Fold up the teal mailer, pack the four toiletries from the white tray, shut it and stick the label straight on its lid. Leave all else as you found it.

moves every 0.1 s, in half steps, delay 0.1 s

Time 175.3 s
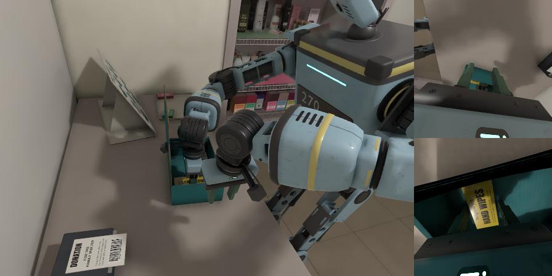C533 R498641394500600500481500598071e521581468 L516608351495598517404500471040e585540304

R500492500
R501452498
R501410502500498500500
R502396516500488500500
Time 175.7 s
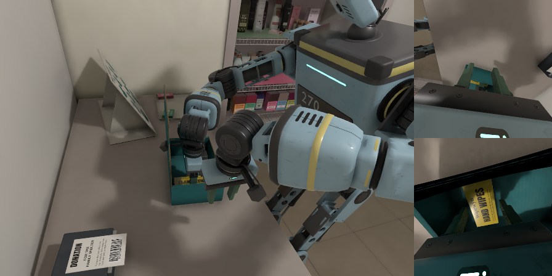C533 R498637393500600500481500598070e520580468 L516609351495598517404500471040e585540304

R505404536499476498500e478454541
R507430566499468498500e477468570
R512462592501464498500e481488594
R514486606501464498500e489500606
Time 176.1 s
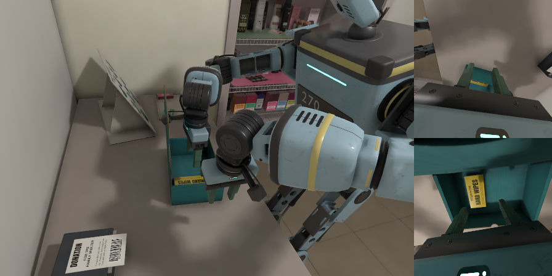C533 R499616402499600500465500594070e515571478 L516608351495598517404500471040e585540304

R514496608499464498500
R517500609499464498500
R517504609501464498500
R512502608501466498500
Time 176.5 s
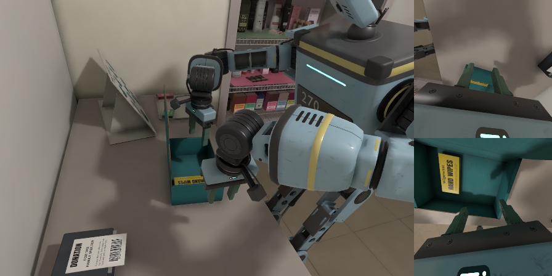C533 R502614429499600499438500578070e516571508 L516608351495598517404500471040e585540304

R508502610501466498500
R502502611501464498500
R498500610501464498500
R496500609499466498500e548478595
